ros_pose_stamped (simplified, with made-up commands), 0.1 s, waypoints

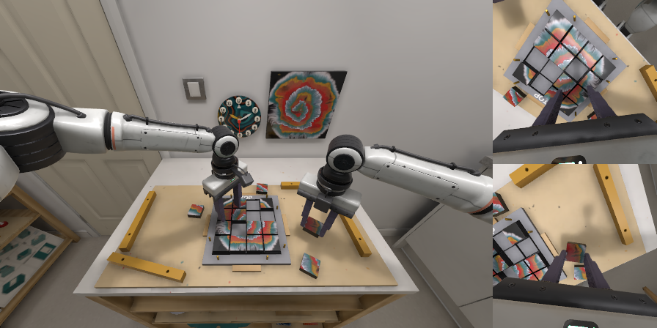R 426 -197 925, -1 0 -100, -59 -81 1, 45. L 490 54 916, 0 0 -100, -76 65 0, 62. Base. Head 0 38. Camera 156 0 1369, 79 0 -61, 0 -100 0
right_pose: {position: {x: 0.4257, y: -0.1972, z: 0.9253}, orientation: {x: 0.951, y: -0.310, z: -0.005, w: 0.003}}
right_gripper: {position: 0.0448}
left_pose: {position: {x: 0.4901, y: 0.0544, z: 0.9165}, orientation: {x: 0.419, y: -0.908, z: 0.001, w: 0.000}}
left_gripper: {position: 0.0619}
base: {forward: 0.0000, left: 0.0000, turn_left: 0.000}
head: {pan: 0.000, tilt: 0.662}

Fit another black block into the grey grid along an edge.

right_pose: {position: {x: 0.4557, y: -0.1572, z: 0.9253}, orientation: {x: 0.989, y: -0.149, z: -0.001, w: -0.002}}
right_gripper: {position: 0.0369}
left_pose: {position: {x: 0.5201, y: 0.1044, z: 0.9165}, orientation: {x: 0.553, y: -0.833, z: 0.001, w: 0.000}}
base: {forward: 0.0003, left: 0.0000, turn_left: 0.000}
head: {pan: -0.002, tilt: 0.662}
